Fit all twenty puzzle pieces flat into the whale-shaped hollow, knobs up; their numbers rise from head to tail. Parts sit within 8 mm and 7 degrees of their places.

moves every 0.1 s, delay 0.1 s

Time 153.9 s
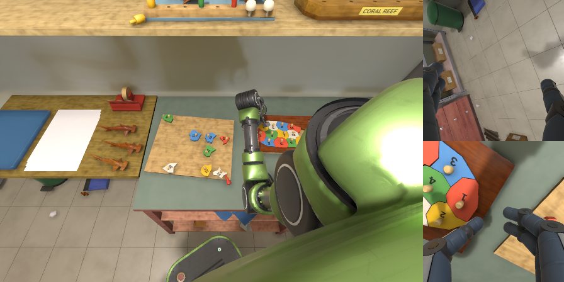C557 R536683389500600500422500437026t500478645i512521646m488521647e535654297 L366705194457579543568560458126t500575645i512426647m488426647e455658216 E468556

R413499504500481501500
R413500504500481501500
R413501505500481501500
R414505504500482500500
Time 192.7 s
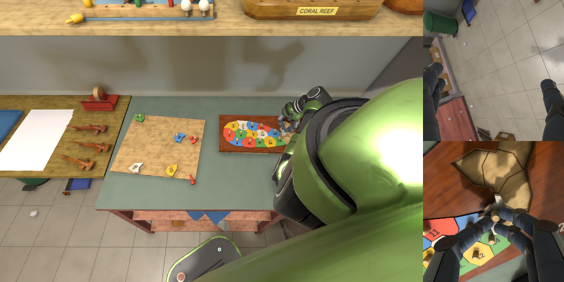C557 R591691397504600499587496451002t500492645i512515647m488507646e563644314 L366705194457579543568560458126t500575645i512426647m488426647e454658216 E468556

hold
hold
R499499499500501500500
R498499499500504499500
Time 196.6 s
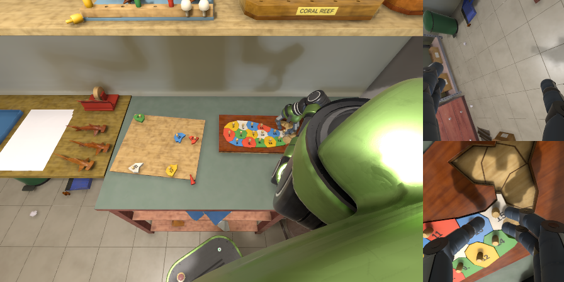C557 R588689396500600501587500450026t500478646i512522647m488520647e562645312 L366705194457579543568560458126t500575645i512426647m488426647e454658216 E468556

R459479496502466499500
R446483494511460496500
R436485492521457493500
R432487490529455489500
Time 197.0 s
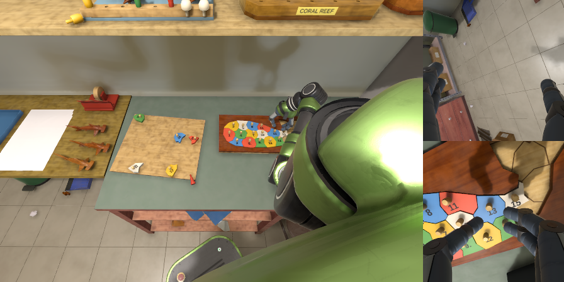C557 R574684395503600510599499486026t500478646i512522647m488521647e556647310 L366705194457579543568560458126t500575645i512426647m488426647e454658216 E468556

R432488489532453486500
R437490489531452481500
R442492491529451478500
R449494492525451474500
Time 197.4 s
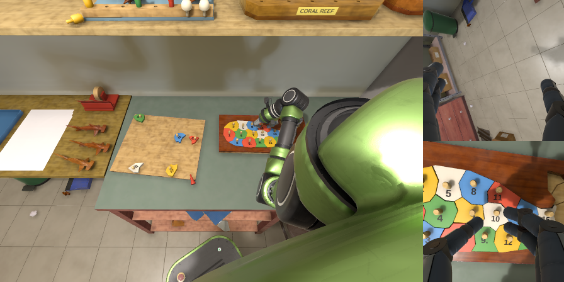C556 R557681393506591540595482527026t500478646i512522647m488521647e546654296 L366705194457579543568560458126t500575645i512426647m488426647e455658216 E468556

R454495494522451471500
R460496494518450468500
R463496495515450467500
R466496495512450466500
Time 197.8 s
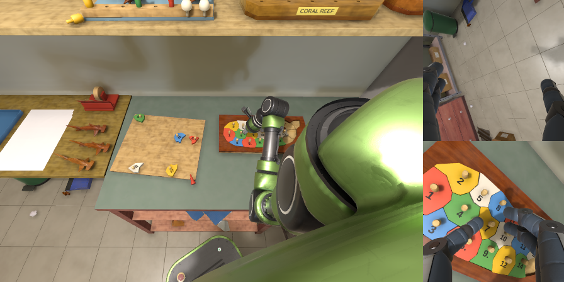C557 R543679392505577563560447560026t500478646i512522647m488521647e540657286 L366705194457579543568560458126t500575645i512426647m488426647e455658216 E468556

R468497496509450465500
R469498496506450464500
R470499496503450463500
R469500497499451463500
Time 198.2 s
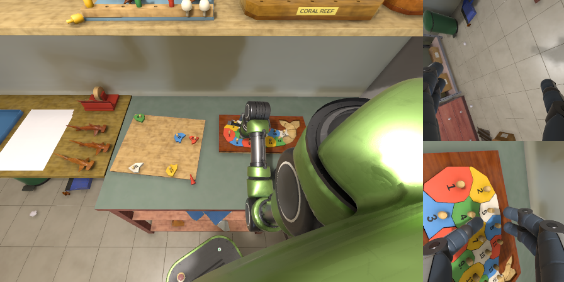C556 R533678392496570571500429570026t500478646i512522647m488521647e538657283 L366705194457579543568560458126t500575645i512426647m488426647e455658216 E468556

R468501497496451463500
R467502498492451464500
R465503498489451465500
R461503497486451466500
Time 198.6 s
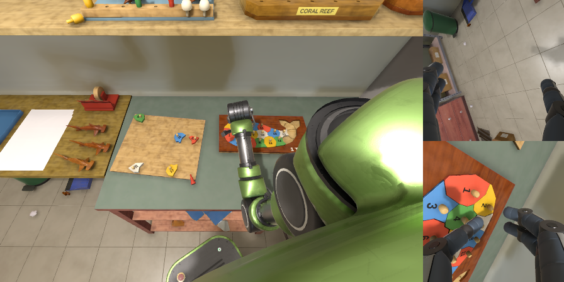C556 R522679391489576564440443556026t500478646i512522647m488521647e535657287 L366705194457579543568560458126t500575645i512426647m488426647e455658216 E468556

R457504497483451467500
R451505497479451470500
R445507498475451472500
R438511498471452476500
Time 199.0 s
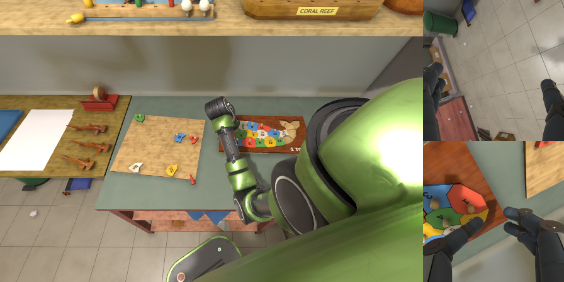C557 R509681390489590543405478521026t500478646i512522647m488521647e528654296 L366705194457579543568560458126t500575645i512426647m488426647e455658216 E468556

R432515497468453480500
R432517497472454485500
R437518496479457489500
R450515496487463494500
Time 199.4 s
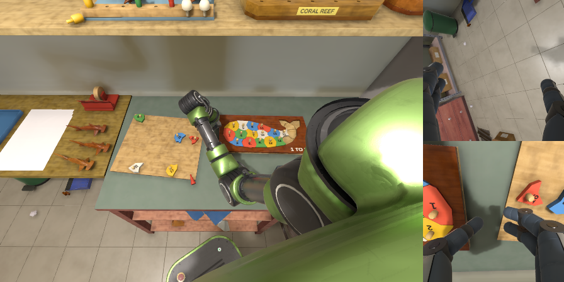C557 R489686388497600509403499475026t500478646i512522647m488521647e516647307 L366705194457579543568560458126t500575645i512426647m488426647e455658216 E468556

R463512496494471497500
R478507497498482499500
R489504498
hold
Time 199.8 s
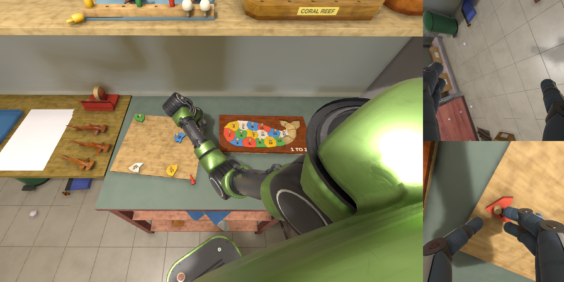C557 R477690387500600500415501447026t500478646i512522647m488521647e512646308 L366705194457579543568560458126t500575645i512426647m488426647e455658216 E468556

R499500499500499501500
hold
hold
R502505499t500505500i500495500m500496500
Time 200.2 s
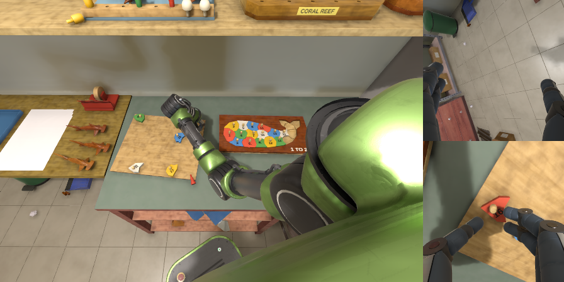C557 R476690387500600500416500446026t500478646i512522647m488521647e512646308 L366705194457579543568560458126t500575645i512426647m488426647e455658216 E468556

R503510499t500506500i500494500m500495500
R503515499t500506500i500494500m500495500
R502515500t500506500i500494500m500495500
R502513500t500506500i500494500m500495500
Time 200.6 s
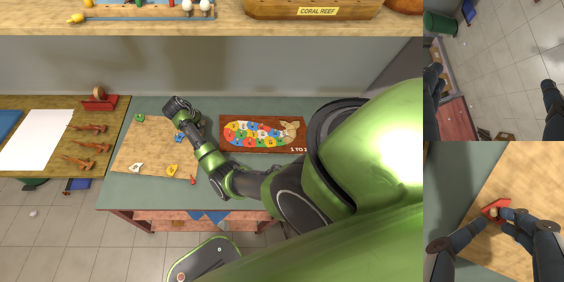C557 R477694387500600500416500446014t500484646i512515647m488516647e512646307 L366705194457579543568560458126t500575645i512426647m488426647e455658216 E468556

R501509500t500506500i500494500m500495500
R501505499t500506500i500494500m500495500
Rt500501500i500499500m500495500
Rt500500499i500499499m500495500
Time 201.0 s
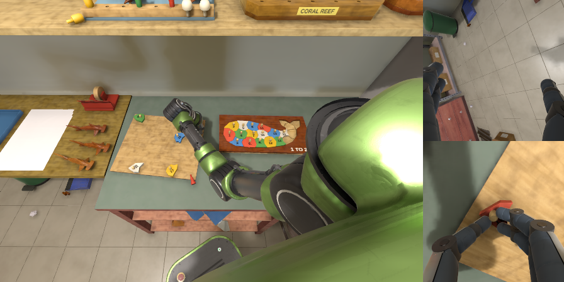C557 R477696387500600500416500446005t500488646i512512648m488510647e512646307 L366705194457579543568560458126t500575645i512426647m488426647e455658216 E468556

Rm500495500
Rt500504499i500496499m500499500
Rt500505499i500495499m500500499
hold
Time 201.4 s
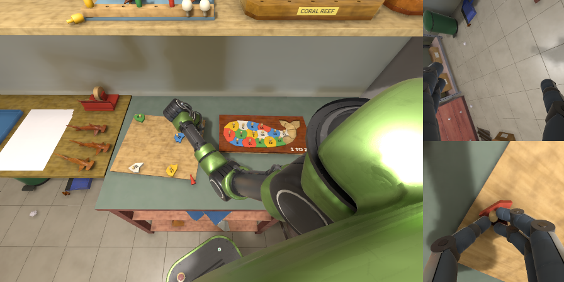C557 R477696387500600500416500446003t500489646i512512647m488507647e512646307 L366705194457579543568560458126t500575645i512426647m488426647e455658216 E468556

Rm500500499
R501499500
R501490500
R501480500
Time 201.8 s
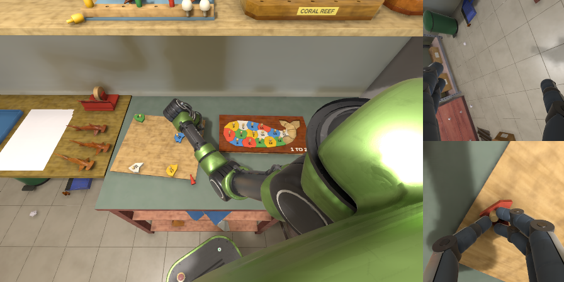C557 R477696387500600500416500446003t500489646i512512648m488507646e512646307 L366705194457579543568560458126t500575645i512426647m488426647e455658216 E468556

R503470500500502500500
R508465501500505500500
R519468504501515500500
R532473507503525501500
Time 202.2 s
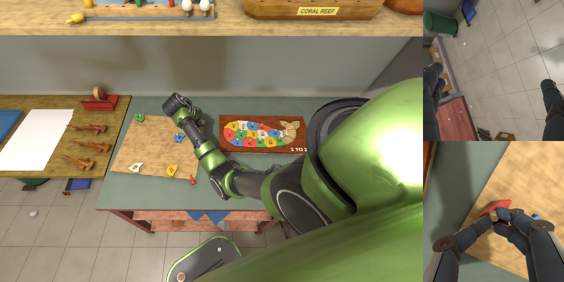C557 R479686388500600501413500450003t500490646i512512648m488507646e512646309 L366705194457579543568560458126t500575645i512426647m488426647e455658216 E468556

R550479510511534505500
R563482512521540509500
R571486512528544513500
R572487512531548517500
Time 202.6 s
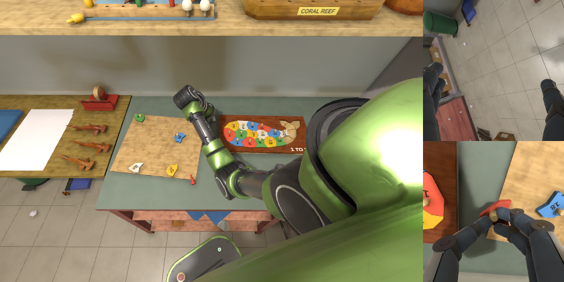C557 R498680392494597523400496493003t500490646i512512648m488507646e520649306 L366705193457579543568560458126t500575645i512426647m488426647e455658216 E468556

R568489511530550522500
R562491511527551526500
R555493509524551529500
R549494509520551532500
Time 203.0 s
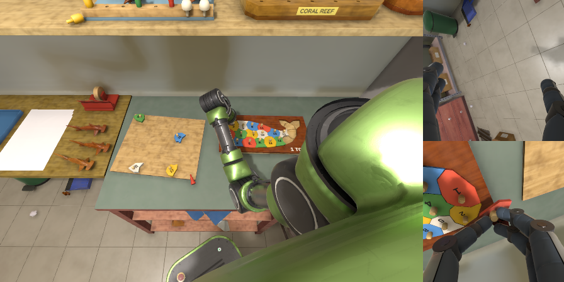C557 R514677396490586551411469534003t500490646i512512648m488507646e530654297 L366705194457579543568560458126t500575645i512426647m488426647e455658216 E468556

R543495507517552534500
R540496507513552536500
R536497506509552537500
R535497506506551538500
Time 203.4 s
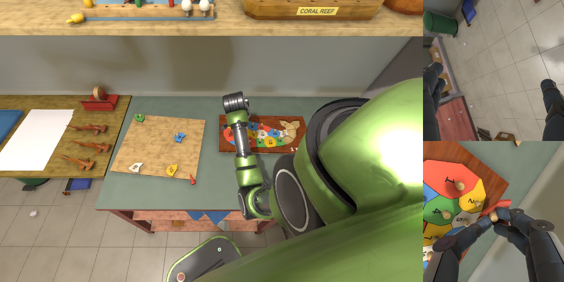C557 R527676399493573568457436564003t500490646i512512648m488507646e535655293 L366705194457579543568560458126t500575645i512426647m488426647e455658216 E468556

R533498506502551538500
R533499507498551538500
R533500508494551538500
R535502508490551538500
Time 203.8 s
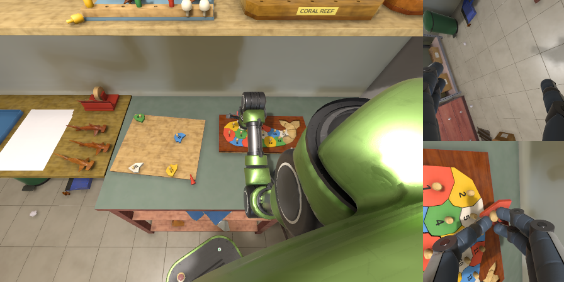C557 R537676402502571570522431569003t500490646i512512648m488507646e539655295 L366705194457579543568560458126t500575645i512426647m488426647e455658216 E468556

R537503509486552536500
R541503510482552534500
R546503512477551531500
R551504514473551528500
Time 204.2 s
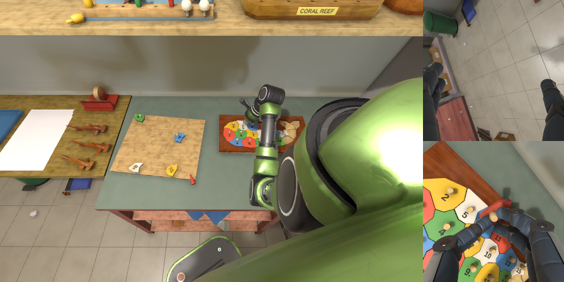C557 R549677405508584553577461550003t500490646i512512648m488507646e545652304 L366705194457579543568560458126t500575645i512426647m488426647e455658216 E468556

R558504516468550522500
R564505518465549518500
R567506518467548513500
R567507517473548510500
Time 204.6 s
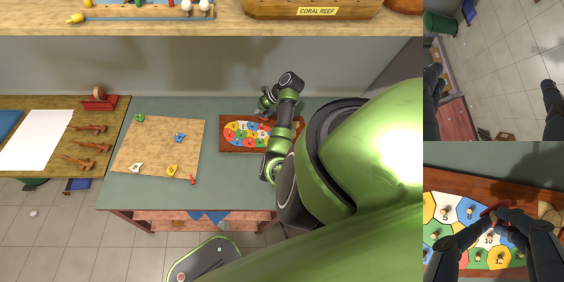C557 R570680411506599512600493504003t500490646i512512648m488507646e555641322 L366705194457579543568560458126t500575645i512426647m488426647e454658216 E468556

R564508514483549506500
R560509512492548503500
R552512510498543500500
R542516508501535499500
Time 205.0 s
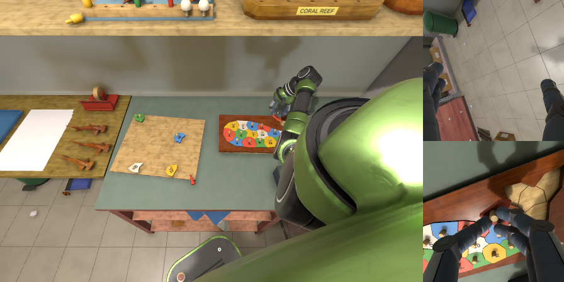C557 R588683415504600498590495457003t500490646i512512648m488507646e565632329 L366705193457579543568560458126t500575645i512426647m488426647e454658216 E468556

R527522505502523498500
R515524502
R505519500
hold
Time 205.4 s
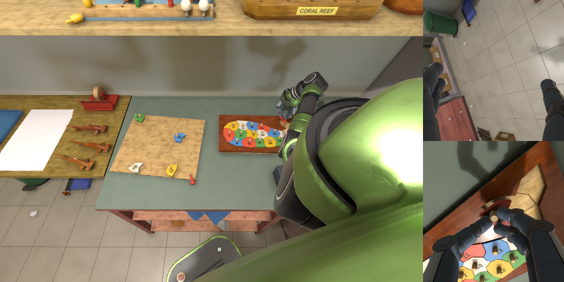C557 R593690416505600499583495444003t500490646i512512648m488507646e567631329 L366705194457579543568560458126t500575645i512426647m488426647e454658216 E468556

hold
hold
hold
R500499499500501500500
R500499499500504499500
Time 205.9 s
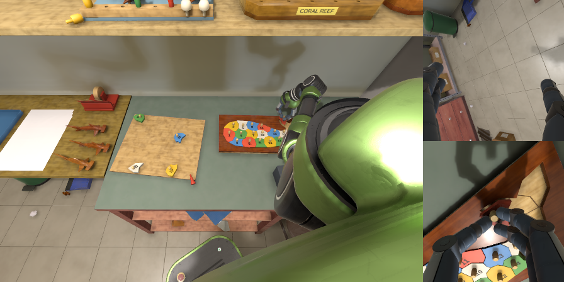C557 R593691416506600499583495444003t500490646i512512648m488507646e567632329 L366705194457579543568560458126t500575645i512426647m488426647e454658216 E468556

R500499498499508498500
hold
R499501498
R500502499
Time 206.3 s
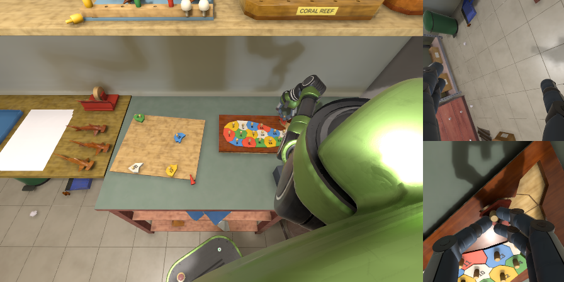C557 R593691416507600498579493439003t500490646i512512648m488507646e566633328 L366705194457579543568560458126t500575645i512426647m488426647e454658216 E468556

R500504499500501500500
R500505499
R500506499
R499507498
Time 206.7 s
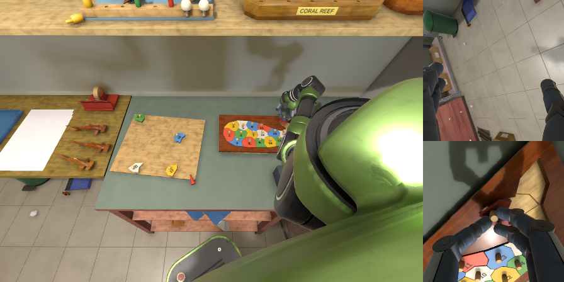C557 R593692416507600497578493438003t500490646i512512648m488507646e566633328 L366705194457579543568560458126t500575645i512426647m488426647e454658216 E468556

R499507498
R499506499
R499505499501499500500
R500503499502499504500
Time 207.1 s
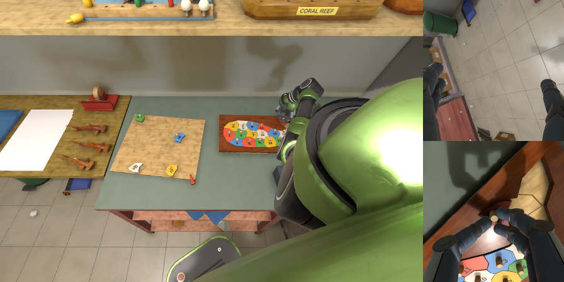C557 R593695416507600497578493438003t500490646i512512648m488507646e566633328 L366705194457579543568560458126t500575645i512426647m488426647e454658216 E468556

R501501498503499507500
R502500498502500507500
R501500498502500505500
hold
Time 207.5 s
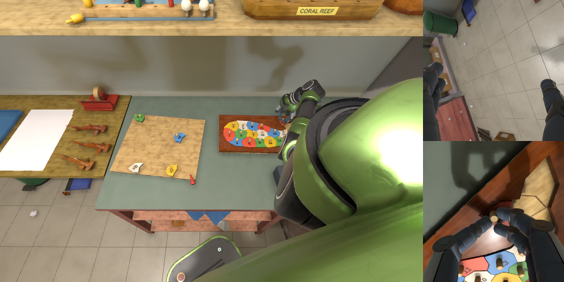C557 R593695416501600500579499439002t500490646i512512648m488507646e568632328 L366705194457579543568560458126t500575645i512426647m488426647e454658216 E468556

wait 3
Rt500501500i500497499
Rt500499500i500499500
Rt500498500i500502500m500502500
Rt500497500i500503500m500503500
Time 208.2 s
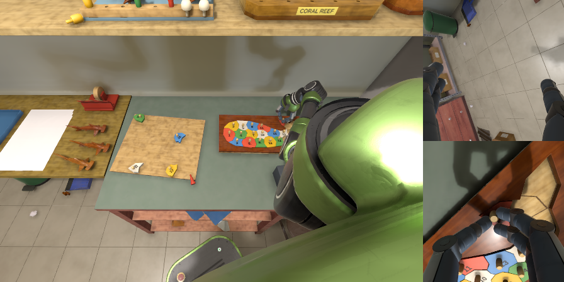C557 R593696416500600501579500439004t500489646i512512648m488507646e568632328 L366705194457579543568560458126t500575645i512426647m488426647e454658216 E468556

Rt500496500i500504500m500505500
R500497499t500493500i500507500m500509501
R500488499t500491500i500509499m500511501
R498479498i500507499
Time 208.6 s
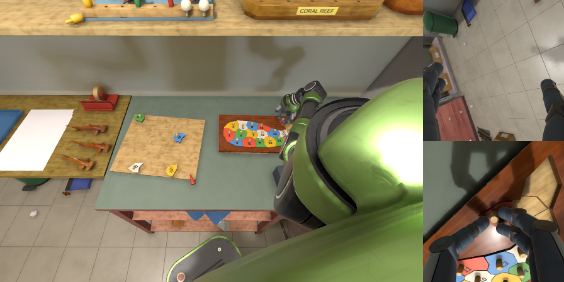C557 R593696415500600500579500439015t500483646i512518648m488513646e568632328 L366705194457579543568560458126t500575645i512426647m488426647e454658216 E468556

R491473494500499500500i500503499m500506500
R480472489500498500500
R463475481499497500500t500500499i500499500
R448479474499496500500
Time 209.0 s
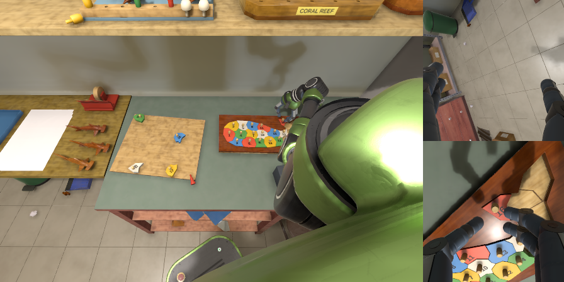C557 R589687413500600501580500440026t500478646i512522647m488521646e565636325 L366705194457579543568560458126t500575645i512426647m488426647e454658216 E468556

R434485466499495500500
R425490461500494500500
R420494458500493500500
R418496457500492501500
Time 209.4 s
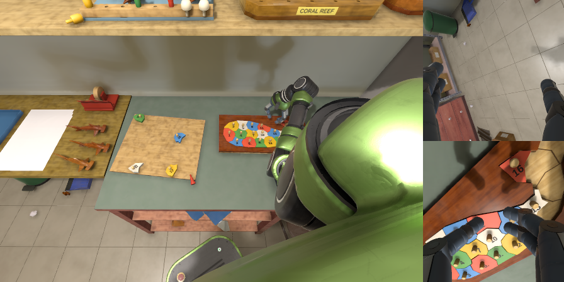C557 R571684404500600500583500444026t500478645i512521647m488521646e554646313 L366705194457579543568560458126t500575645i512426647m488426647e454658216 E468556

R417497457500491501500
R417498456499491501500
R417499456499490500500
R417500456499489500500
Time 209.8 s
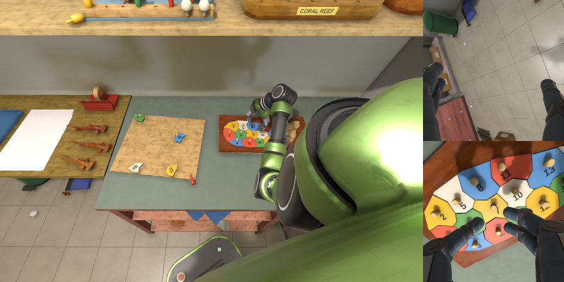C557 R542683390500600500588500453026t500478645i512521647m488521646e544653300 L366705194457579543568560458126t500575645i512426647m488426647e454658216 E468556

R417500457500488501500
R418499457500487501500
R418499457500486501500
R418499457499485501500
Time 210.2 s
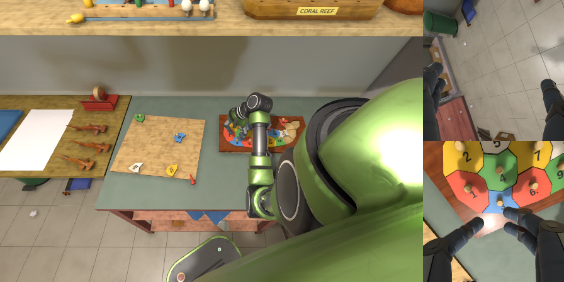C557 R520683379501600500593500463026t500478645i512521647m488521646e538656289 L366705194457579543568560458126t500575645i512426647m488426647e455658216 E468556

R417500457499484501500
R417500457499484501500
R417500458500484501500
R418501457500483501500
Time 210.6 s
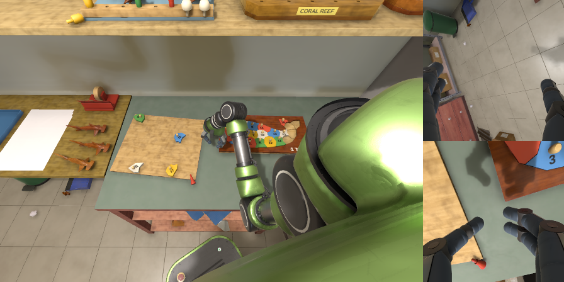C557 R494683366501600500598499479026t500478645i512521647m488521646e534657284 L366705194457579543568560458126t500575645i512426647m488426647e455658216 E468556

R418504458500483501500
R419507458500483501500
R422512461500484501500
R429516464499486501500
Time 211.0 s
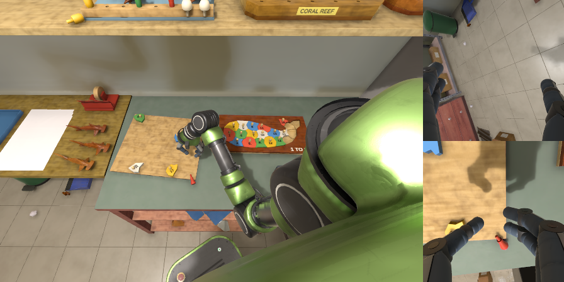C556 R469685353501600500600499497026t500478645i512521647m488521646e530657284 L366705194457579543568560458126t500575645i512426647m488426647e455658216 E468556

R443516471499489501500
R458514478500492501500
R475509487
hold
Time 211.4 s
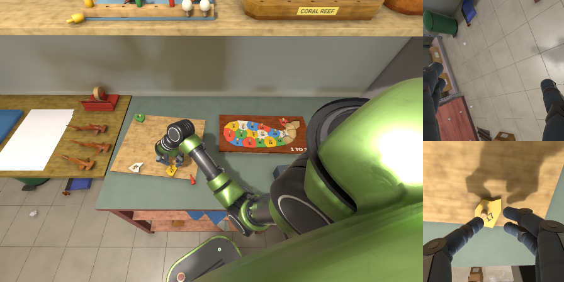C556 R451690343501600500600499509026t500478645i512521647m488521646e526656284 L366705194457579543568560458126t500575645i512426647m488426647e455658216 E468556

R496501498500499501500
hold
hold
hold
hold
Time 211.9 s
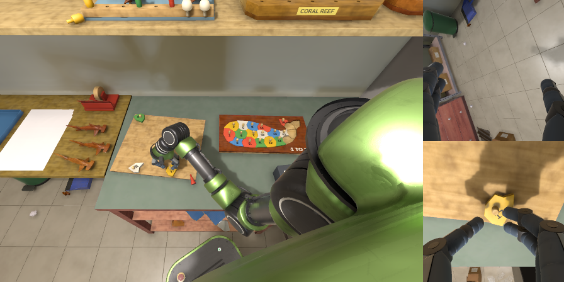C556 R450690343500600500600500510026t500478645i512521647m488521646e525656284 L366705194457579543568560458126t500575645i512426647m488426647e455658216 E468556

hold
R502499500
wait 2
R503502503t500504500i500495500m500496500
R504505505
R504509505t500504500i500495500m500496500
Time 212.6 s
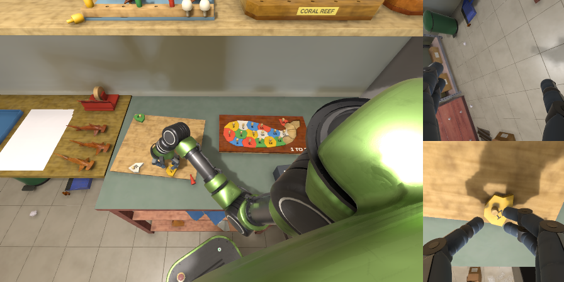C556 R450690343500600500600500510022t500480645i512519647m488520646e525656285 L366705194457579543568560458126t500575645i512426647m488426647e455658216 E468556

R503513502t500504500i500494500m500496500
R502514500t500504500i500495500m500496500
R502514499t500504500i500494500m500496500
R501509500t500504500i500494499m500495500
